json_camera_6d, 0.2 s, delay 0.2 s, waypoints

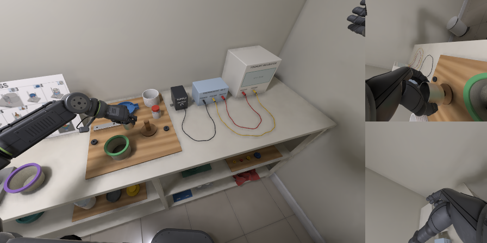R 334 -246 281, -24 -73 64, 92 4 40, 81, tips 13 -10 103, 18 89 104, 3 90 105, -11 90 102, -24 88 86. L -241 3 621, 2 31 95, -100 5 0, 41, tips 13 -12 104, 20 -66 105, 5 -66 105, -9 -35 47, -18 -35 43. Base. Camera 1494, 0 -66 -75
{"right": {"position": [0.334, -0.246, 0.281], "rotation": [0.318, -0.679, -0.662, 0.917, 0.042, 0.397], "gripper": 0.081, "thumb": [0.013, -0.010, 0.103], "index": [0.018, 0.089, 0.104], "middle": [0.003, 0.090, 0.105], "ring": [-0.011, 0.090, 0.102], "little": [-0.024, 0.088, 0.086]}, "left": {"position": [-0.241, 0.003, 0.621], "rotation": [0.049, 0.949, -0.312, -0.999, 0.052, 0.001], "gripper": 0.041, "thumb": [0.013, -0.012, 0.104], "index": [0.020, -0.066, 0.105], "middle": [0.005, -0.066, 0.105], "ring": [-0.009, -0.035, 0.047], "little": [-0.018, -0.035, 0.043]}, "base": [0.000, 0.000, 0.000]}

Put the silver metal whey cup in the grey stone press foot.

{"right": {"position": [0.331, -0.246, 0.280], "rotation": [0.315, -0.678, -0.664, 0.918, 0.040, 0.395], "gripper": 0.081, "thumb": [0.013, -0.010, 0.103], "index": [0.018, 0.089, 0.104], "middle": [0.003, 0.090, 0.105], "ring": [-0.011, 0.090, 0.102], "little": [-0.024, 0.088, 0.086]}, "left": {"position": [-0.243, 0.003, 0.621], "rotation": [0.054, 0.948, -0.312, -0.998, 0.057, -0.001], "gripper": 0.027, "thumb": [0.013, -0.026, 0.102], "index": [0.019, -0.060, 0.105], "middle": [0.005, -0.059, 0.104], "ring": [-0.008, -0.035, 0.048], "little": [-0.018, -0.035, 0.043]}, "base": [-0.005, 0.055, 0.188]}
